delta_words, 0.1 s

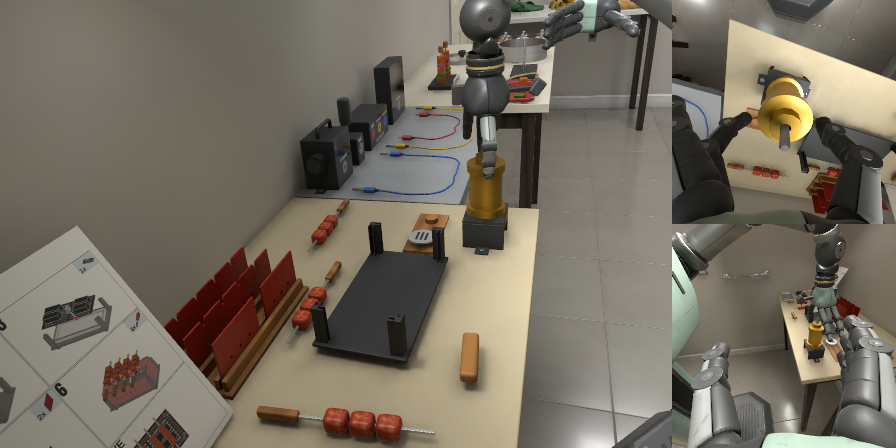R 462 201 1076, -45 16 -88, -89 -2 46, 126, tips 0 -75 145, 23 74 147, 0 74 147, -23 74 147. L 218 356 881, 1 100 -1, -13 0 -99, 75, tips 0 47 145, 23 -103 129, 0 -46 147, -23 -102 129. Base. Camera 515, -6 46 89, 99 12 0

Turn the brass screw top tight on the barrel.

R right 0 tipaway 0 L down 3 ccw 29t500500500i500500500m500499500r500500500 B500500500
